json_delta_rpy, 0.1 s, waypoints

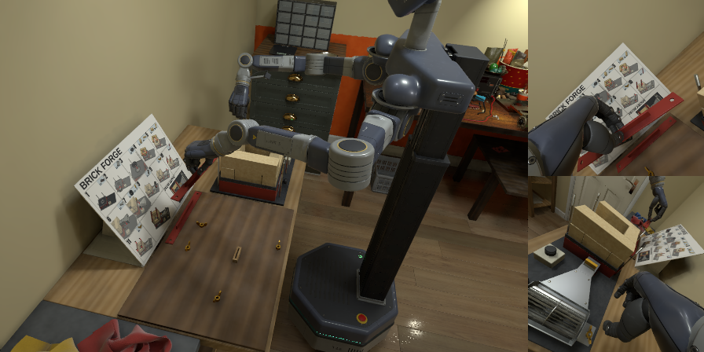R 591 -188 131, -6 0 -100, 0 100 0, 29, tips 15 17 124, 15 77 126, 6 44 74, -10 41 66, -21 39 60. L 607 319 202, 20 -2 -98, -97 17 -20, 0, tips 15 -40 124, 23 -55 125, 7 -54 125, -10 -43 56, -22 -42 51. Base. Camera 282 1131 832, 12 -80 -59, -98 -20 8

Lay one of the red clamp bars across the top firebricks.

{"right": {"position": {"x": -0.1, "y": -0.1, "z": -0.4}, "rotation": {"roll": 0.1, "pitch": -0.3, "yaw": 0.0}, "grip": 0.29, "thumb": {"thumb_x": -0.5, "thumb_y": 0.9, "thumb_z": -0.4}, "index": {"index_x": 0.0, "index_y": -0.1, "index_z": 0.0}, "middle": {"middle_x": 0.0, "middle_y": 0.1, "middle_z": -0.9}, "ring": {"ring_x": 0.0, "ring_y": 0.1, "ring_z": 0.0}, "little": {"little_x": 0.7, "little_y": -0.7, "little_z": -0.6}}, "left": {"position": {"x": -10.4, "y": -14.8, "z": 12.4}, "rotation": {"roll": 0.1, "pitch": 0.5, "yaw": -5.0}, "thumb": {"thumb_x": 2.1, "thumb_y": -13.5, "thumb_z": -5.6}, "index": {"index_x": -1.3, "index_y": 6.6, "index_z": -2.5}, "middle": {"middle_x": -1.2, "middle_y": 7.3, "middle_z": -3.5}, "ring": {"ring_x": -0.3, "ring_y": 0.6, "ring_z": 0.3}, "little": {"little_x": 0.7, "little_y": 0.8, "little_z": 0.7}}, "base": {"forward": -0.4, "left": 0.0, "turn_left": 0.0}}
